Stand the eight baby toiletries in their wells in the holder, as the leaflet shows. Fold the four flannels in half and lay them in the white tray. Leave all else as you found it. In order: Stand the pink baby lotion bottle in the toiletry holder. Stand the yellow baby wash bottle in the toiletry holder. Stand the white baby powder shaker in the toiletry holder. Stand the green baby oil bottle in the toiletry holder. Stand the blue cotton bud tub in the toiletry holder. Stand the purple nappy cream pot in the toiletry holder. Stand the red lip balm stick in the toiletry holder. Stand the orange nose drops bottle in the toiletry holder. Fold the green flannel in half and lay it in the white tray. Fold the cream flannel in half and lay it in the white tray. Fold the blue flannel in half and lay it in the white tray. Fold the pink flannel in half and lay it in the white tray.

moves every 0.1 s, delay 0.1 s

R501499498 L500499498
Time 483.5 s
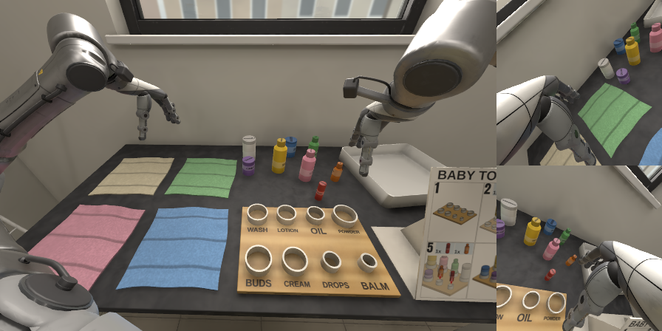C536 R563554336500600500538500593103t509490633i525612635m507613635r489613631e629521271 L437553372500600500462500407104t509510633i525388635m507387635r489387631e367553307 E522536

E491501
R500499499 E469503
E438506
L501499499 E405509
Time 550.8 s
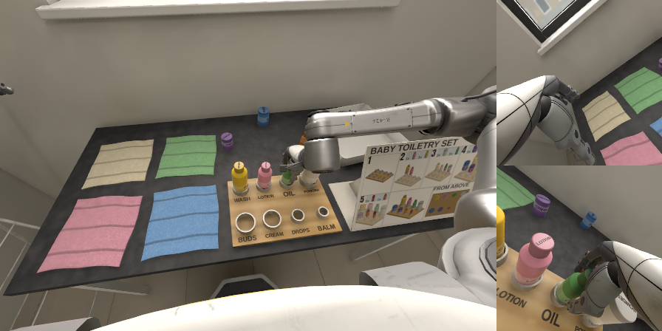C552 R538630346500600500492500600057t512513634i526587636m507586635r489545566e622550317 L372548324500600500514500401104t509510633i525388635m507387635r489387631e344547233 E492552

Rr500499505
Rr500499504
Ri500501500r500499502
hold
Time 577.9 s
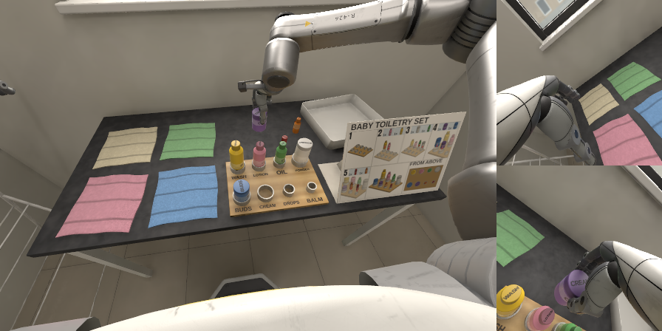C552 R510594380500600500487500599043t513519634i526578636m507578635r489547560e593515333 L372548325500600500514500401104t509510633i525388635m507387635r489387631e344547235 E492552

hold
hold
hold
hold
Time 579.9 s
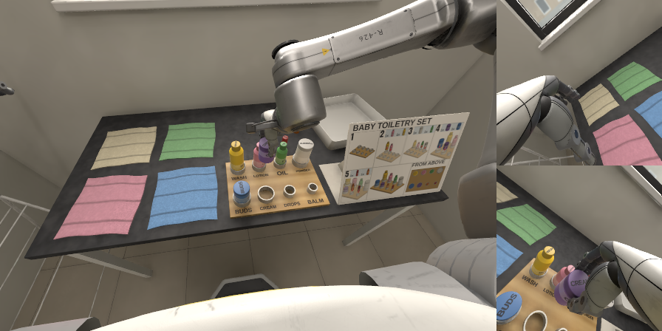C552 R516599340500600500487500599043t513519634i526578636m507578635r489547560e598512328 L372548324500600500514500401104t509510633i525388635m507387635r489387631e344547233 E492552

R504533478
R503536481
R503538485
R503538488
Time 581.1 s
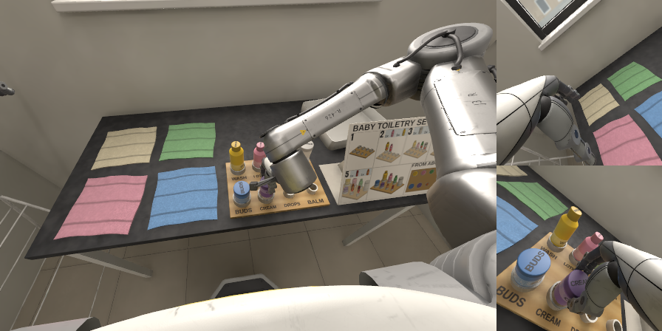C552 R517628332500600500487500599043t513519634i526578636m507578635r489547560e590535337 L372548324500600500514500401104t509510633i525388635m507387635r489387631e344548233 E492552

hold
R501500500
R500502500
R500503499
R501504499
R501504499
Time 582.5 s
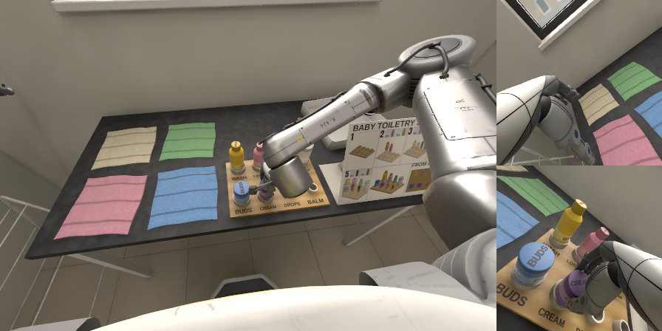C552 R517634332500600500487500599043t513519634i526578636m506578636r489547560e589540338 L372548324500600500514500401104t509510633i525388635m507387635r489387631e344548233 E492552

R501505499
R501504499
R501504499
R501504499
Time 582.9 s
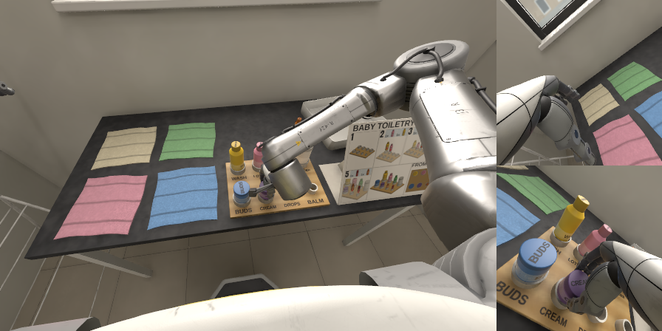C552 R517636332500600500487500599043t513519634i526578636m506578636r489547560e588542338 L372548324500600500514500401104t509510633i525388635m507387635r489387631e344548233 E492552

R501504499
R501504499
R501499499
hold
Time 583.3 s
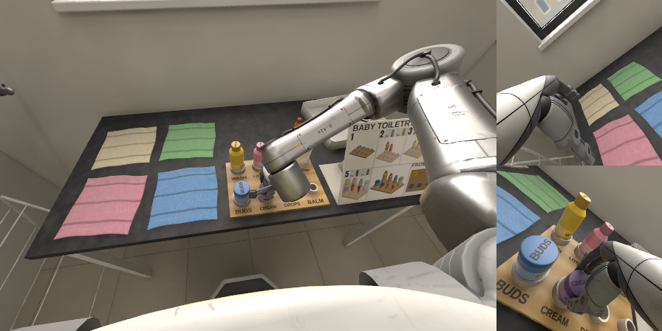C552 R517637332500600500487500599043t513519634i526578636m506578636r489547560e588543338 L372548324500600500514500401104t509510633i525388635m507387635r489387631e344548233 E492552

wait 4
Rt504520496i498488497m500491497
Rt502509499i499495499m500496499
Rt500499500i501500500m500500501
Ri500501500m500501500
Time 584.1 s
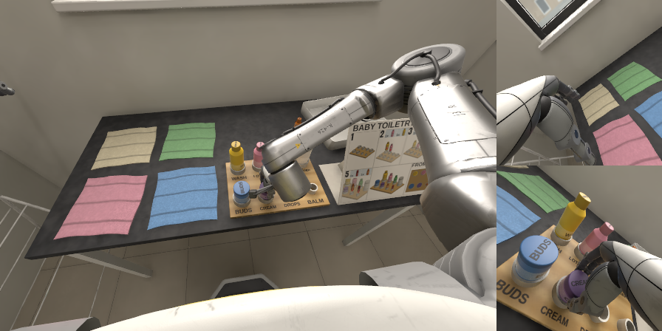C552 R517637332500600500487500599047t513517634i526580636m506579636r489547560e589543338 L372548324500600500514500401104t509510633i525388635m507387635r489387631e344548233 E492552

hold
Rt500500499i500501500m500501499
Rt500499500i500502500m500502500
Rt499495500i500507500m500507500r500499502
Rt499493500i500509500m500510500r500498505
Rt499492500i500510500m500511500r500497507
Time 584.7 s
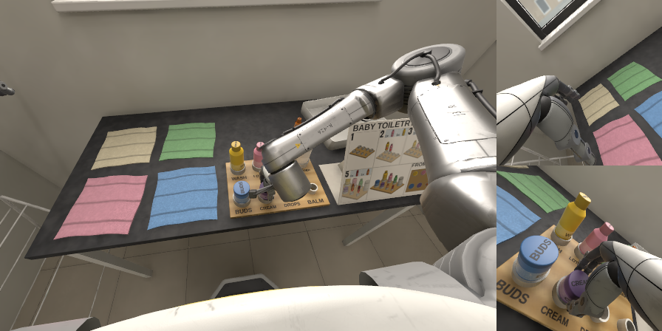C552 R517637332500600500487500599061t512511634i526588636m506588636r489545564e589543338 L372548324500600500514500401104t509510633i525388635m507387635r489387631e344548233 E492552

Ri500507500m500508500r500498507
Rt500498500r500499505
Rr500500503
Rr500500502
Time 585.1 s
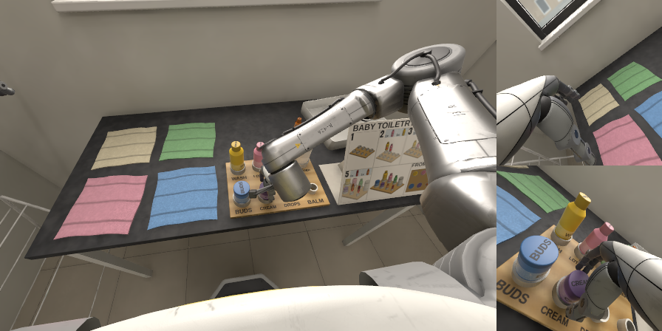C552 R517637332500600500487500599069t512508634i526594636m506594636r489543571e589543338 L372548324500600500514500401104t509510633i525388635m507387635r489387631e344548233 E492552

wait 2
R501494499
R501486499
R501478499
R501471499500500501500
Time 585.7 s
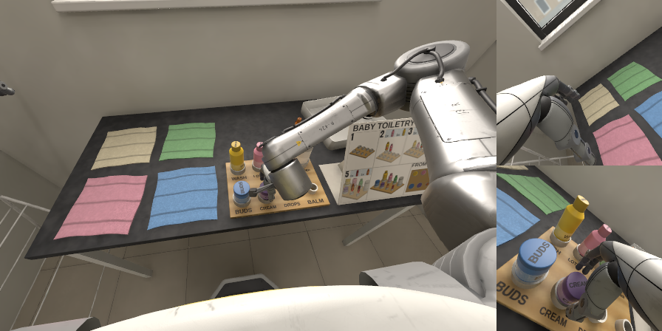C552 R517633332500600500487500599069t512508634i526594636m506594636r489543571e589539337 L372548324500600500514500401104t509510633i525388635m507387635r489387631e344548233 E492552

R501465499
R502462501
R505464509500501500500
R509467517500502500500
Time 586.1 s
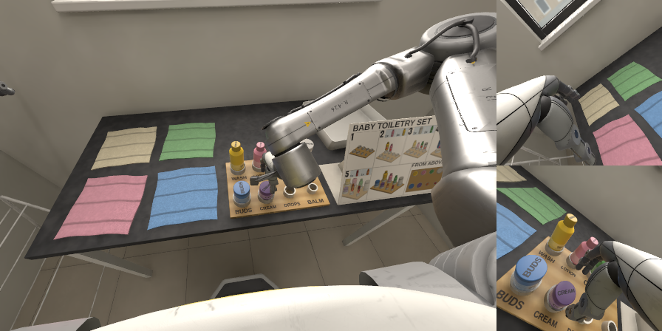C552 R517618333499600500487500599070t512508634i526594636m506594636r489543571e594526334 L372548324500600500514500401104t509510633i525388635m507387635r489387631e344548233 E492552

R512471523500503500500
R513475528500504500500t500502500i500499500m500498500
R514484532500504500500i499500500m500499500
R515492535500503500500t500508500i500497500m500496499r500500499e516493489
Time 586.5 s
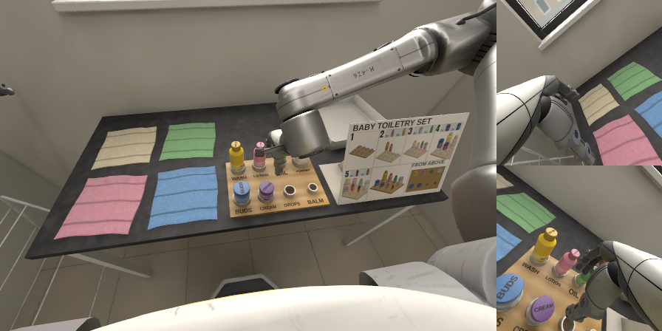C552 R522606344500600500492500600068t512509634i526593636m506593636r489543571e603518328 L372548324500600500514500401104t509510633i525388635m507387635r489387631e344548233 E492552

R515498537500502500500t500502500i500498500m500497500r500500501e514496491
R515499538501502500500t500502500i500499500m500498500r500500501
R516499537501503500500t500508500i500496500m500495500r500500499
R516499537501503501500t500502500i500498500m500497500r500500499
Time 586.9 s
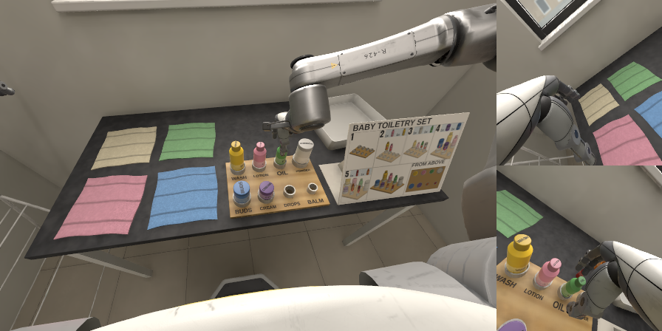C552 R528605360500600500495500600062t512513634i526591636m506590635r489543572e608517324 L372548324500600500514500401104t509510633i525388635m507387635r489387631e344547233 E492552

R515500537501503501500t500501500i500496500m500497500
R515499538501503500500t500503500m500498500
R515499537501502500500t501511499i500495500m500495499r500500498
R515499537501502500500t500501500i500498500m501497500r500500501
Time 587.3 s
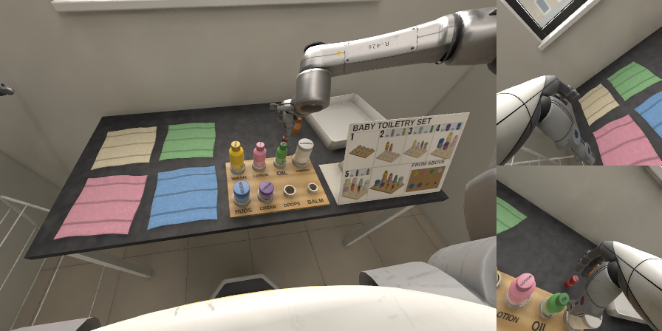C552 R534605377500600500500500600052t513518634i525587636m506586635r489543571e610519324 L372548324500600500514500401104t509510633i525388635m507387635r489387631e344548233 E492552

R515500537501503500500t500499500i500496500m501498500
R514502535501503500500t500501500m500499500r500500501e494506506
R511511526t500501500i500498500m500499500e493508507
R507522515501501501500t500502500i500498500m500499500
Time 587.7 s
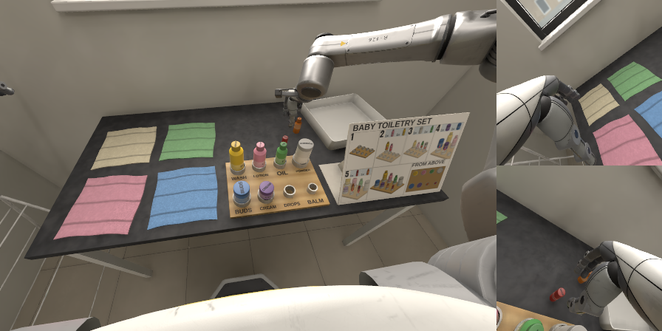C552 R540608394500600500503500600045t514521634i525583636m507582635r489543571e608522326 L372548324500600500514500401104t509510633i525388635m507387635r489387631e344548233 E492552

R503533506t500498500
R501538501i500499500
R500541499r500500501
R501540498
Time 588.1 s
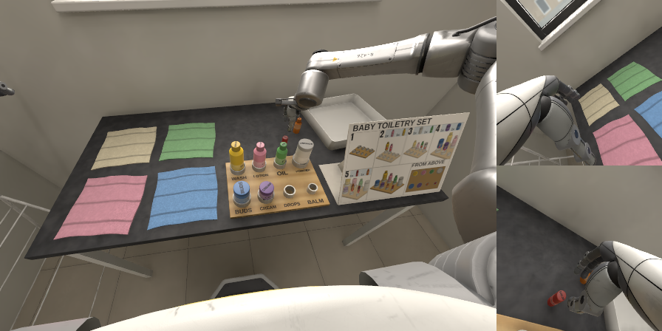C552 R541621396500600500504500600045t514520634i525581636m507582635r489543571e605531329 L372548324500600500514500401104t509510633i525388635m507387635r489387631e344548233 E492552

R501535498
R501527498
R500518499
R501512499
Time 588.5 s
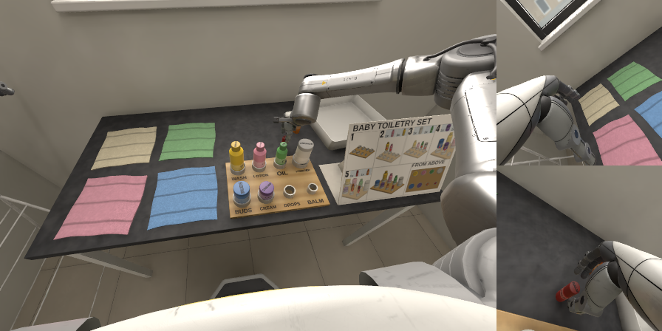C552 R541636396499600500504500600045t514520634i525581636m507582635r489543572e603538331 L372548324500600500514500401104t509510633i525388635m507387635r489387631e344548232 E492552

hold
hold
hold
Rt500503500i500495499m500497500
Rt501504500i500494499m500495500
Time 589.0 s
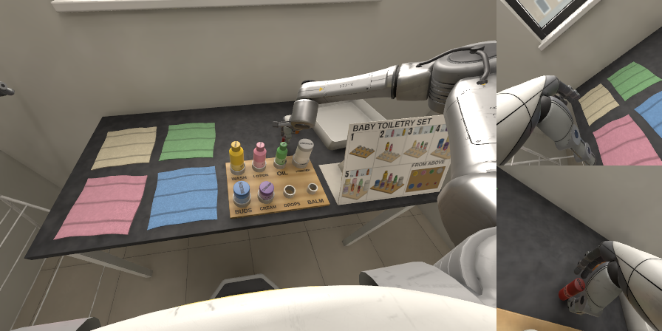C552 R541638396499600501504499600045t514520634i525581636m507582635r489543572e603539331 L372548324500600500514500401104t509510633i525388635m507387635r489387631e344548233 E492552

Rt501504500i500495500
Rt501504500i500496500m500495500
Ri500496500m500495500
Rt501503500i500496500m500495500
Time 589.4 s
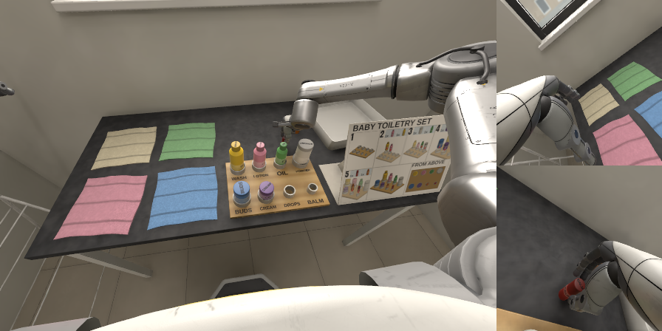C552 R541638396499600501504499600032t514525634i525574635m507574635r489543572e603539331 L372548324500600500514500401104t509510633i525388635m507387635r489387631e344548232 E492552

Rt501503500i500496500m500495500
Rt501504500i500496500m500495500
Ri500496500m500495500
Rt501504500i500496500m500495500
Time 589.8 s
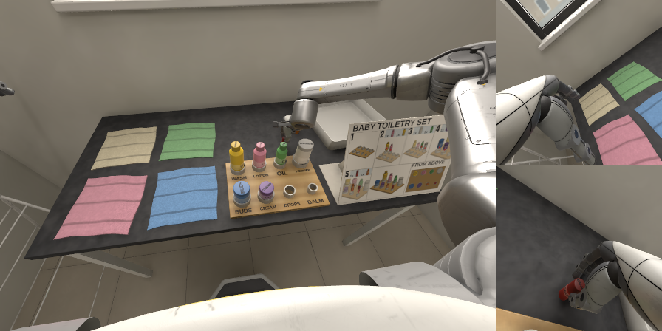C552 R541638396499600501504499600023t515529634i525568635m507568635r489543572e603539331 L372548324500600500514500401104t509510633i525388635m507387635r489387631e344548232 E492552

Ri500496500m500495500
Rt500499500i500496500m500498500
Ri500495500m500501500
R501500499t500505499i500499499m500498499r500500499
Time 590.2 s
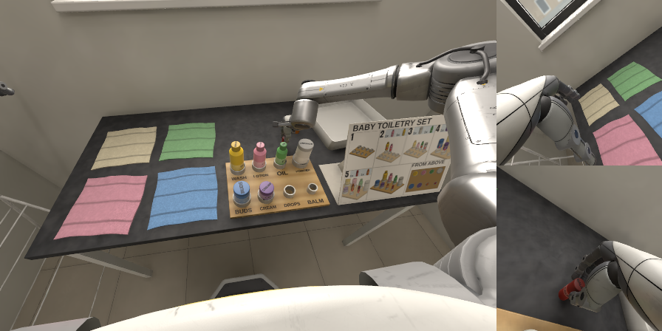C552 R541638396499600501504499600020t515528634i526565635m507565636r489543572e603539331 L372548324500600500514500401104t509510633i525388635m507387635r489387631e344548233 E492552

Rt501513498i499498499m499495498r500500497
Rt501513498
Rt501511498i499495499m500494498r500500497
Rt501511497i499494498r500500497
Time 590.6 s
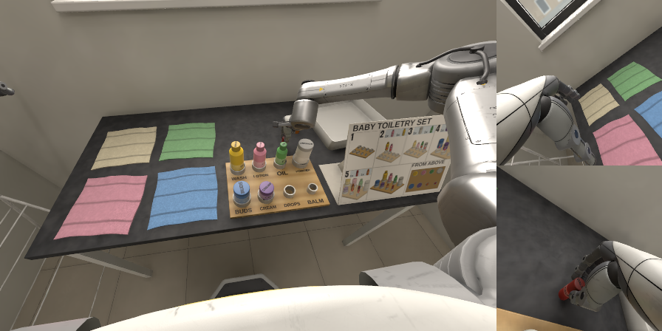C552 R541638396499600501504499600018t515531634i525566636m506565635r489543569e603539331 L372548324500600500514500401104t509510633i525388635m507387635r489387631e344548233 E492552

Rt501511497r500500497
Rt501511497r500500497
Rt501511497r500500497
Rt501511497r500501497
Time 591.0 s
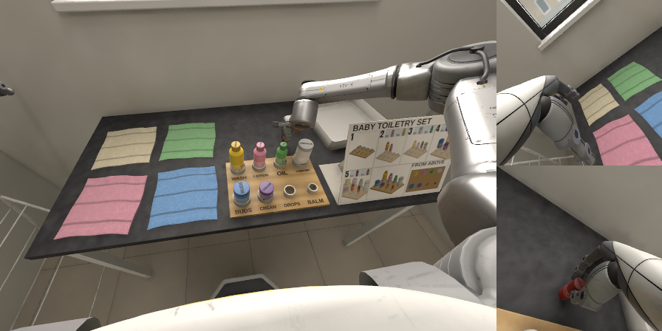C552 R541638396499600501504499600017t515531634i525565635m507565635r490543565e603539331 L372548324500600500514500401104t509510633i525388635m507387635r489387631e344548233 E492552

Rt501511497r500501497
R500496499t501511497
R500490499t500511497r500501498
R501481499t500511497
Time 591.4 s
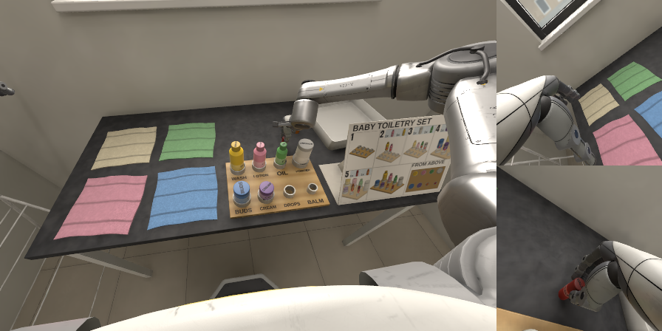C552 R541637396499600501504500600017t515531634i525565635m507565635r489544562e603538331 L372548324500600500514500401104t509510633i525388635m507387635r489387631e344548232 E492552

R501473499t500511497r499502499
R501466499t500511497
R501461499t500511497e501475496
R501457499499500499500t500512497m499493497e502476495
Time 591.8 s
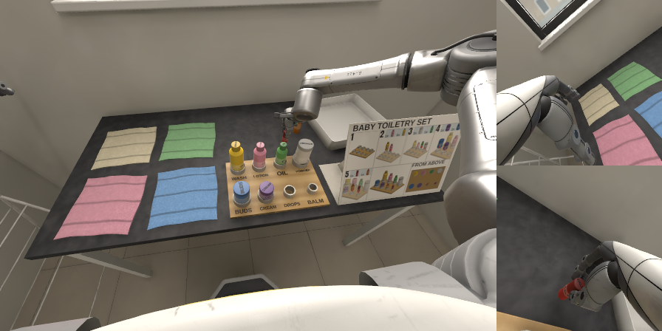C552 R541625396499600501504499600017t515531634i525565635m507565635r489547560e606529329 L372548324500600500514500401104t509510633i525388635m507387635r489387631e344548232 E492552

R500456499t501514496i499494498e503479494
R501458498t501516496i499493498m499492497e504480493
R501459497t501516495m500492496e505481492
R504466490t501516495e508484490
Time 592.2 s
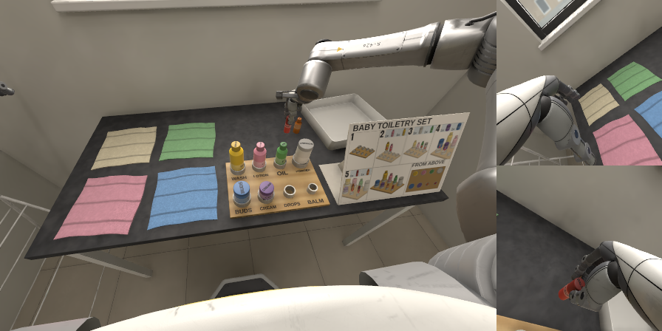C552 R541604395500600500504500600017t515532634i526565635m506565635r489547560e608520325 L372548324500600500514500401104t509510633i525388635m507387635r489387631e344548232 E492552

R507478479500499500500t501516495i499492497e513487487
R511489469500498500500t500516495e517490484
R513496463499497500500t500516495
R514500460499498500500t500516496
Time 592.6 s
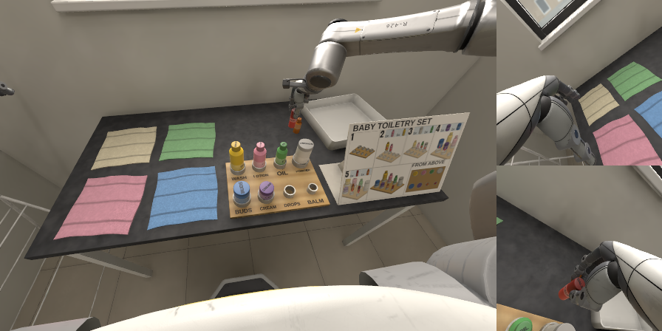C552 R545598384500600501501499600017t515532634i526565635m507565635r489547560e616515317 L372548324500600500514500401104t509510633i525388635m507387635r489387631e344548233 E492552

R514500459499498500500t500516496
R514500458499497500500t500516496
R514500458499497500500t500516495i498493498m499492497
R514500458499498500500t500516495
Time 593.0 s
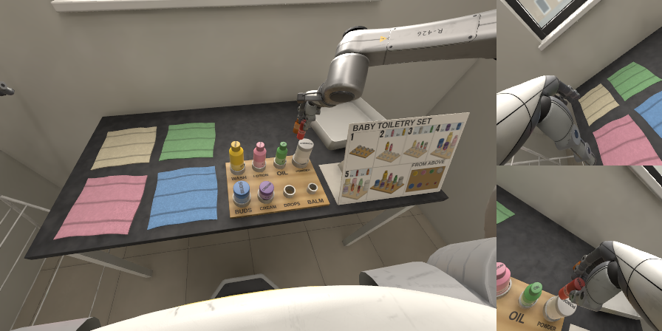C552 R550598368500600501498499600017t515531634i526565635m507565635r489547560e626514307 L372548324500600500514500401104t509510633i525388635m507387635r489387631e344548233 E492552

R513501458499498500500t500516495
R513504460499497500500t500515495
R513509463t500515495e514500480
R513517468499498500500t500515495e511503485
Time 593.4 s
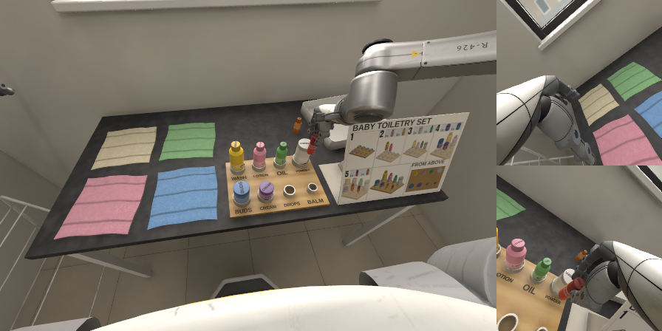C552 R556600349500600501494499600017t516532634i525565635m506565635r489547560e633514297 L372548325500600500514500401104t509510633i525388635m507387635r489387631e344548233 E492552

R512525473t500515495e508508492
R511532478499499500500t500515496
R509536483t500515496
R506535488t500515496
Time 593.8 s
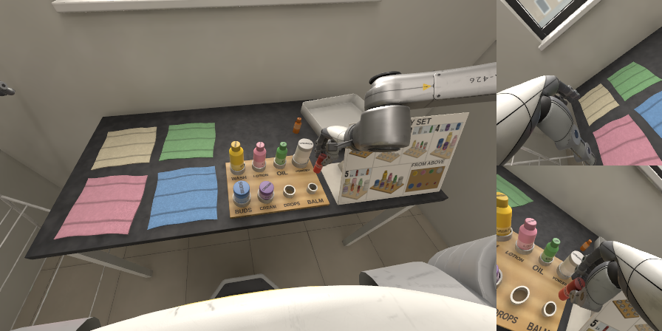C552 R560611340500600500492500600017t515532634i525565635m506565635r489547560e636519295 L372548325500600500514500401104t509510633i525388635m507387635r489387631e344548233 E492552

R503531494t500516496
R501524497t500516496
R500516498t500516496
R501508499t499516495
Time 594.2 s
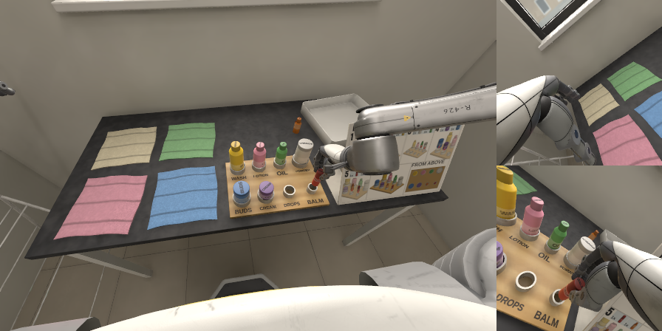C552 R561624338500600499492501600017t515532634i525565635m506565635r489547560e635525299 L372548325500600500514500401104t509510633i525388635m507387635r489387631e344548233 E492552

Rt499516495
R501500499t499516495
Rt499515495i499492497
Rt499515495
